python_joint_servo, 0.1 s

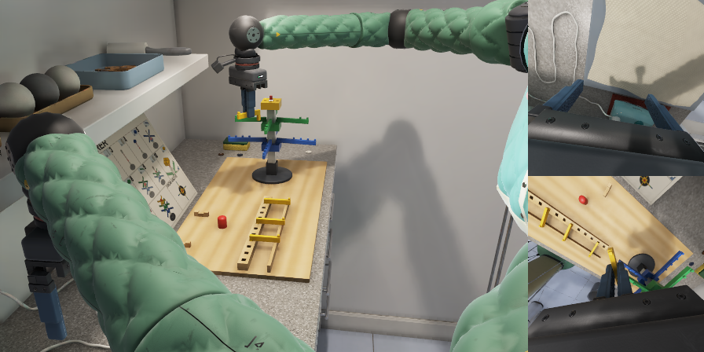R joints 74 71 -73 108 -94 93 -10, 711 -478 277, 0 0 -100, 73 -69 0, 7. L joints 70 50 -68 99 78 -98 46, 808 302 244, 0 0 -100, 0 100 0, 110. Torso joints 873. Base. Camera 488 787 642, 13 -91 -40, -99 -14 -2
right.servo_j([1.298, 1.240, -1.281, 1.888, -1.649, 1.621, -0.180])
right.gripper.move(0.007)
left.servo_j([1.215, 0.872, -1.181, 1.734, 1.358, -1.711, 0.802])
left.gripper.move(0.110)
torso.move(0.873)
base.move(0.000, 0.000, 0.000)

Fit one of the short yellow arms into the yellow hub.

right.servo_j([1.313, 1.258, -1.256, 1.825, -1.633, 1.659, 0.024])
right.gripper.move(0.000)
